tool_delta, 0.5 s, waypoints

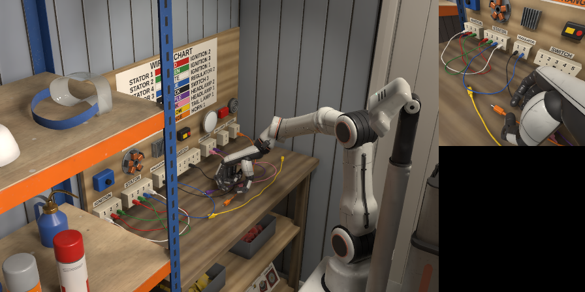R 53 981 1581, -15 91 -39, -94 0 35, 5, tips 25 47 155, 26 86 157, 9 62 105, -14 57 94, -30 56 85. Base. Camera 1011, 0 45 89, 100 -1 0

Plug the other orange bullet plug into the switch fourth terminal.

R518504520499501504499t500500500i500500500m500500500r500500500l500500500 B500500500
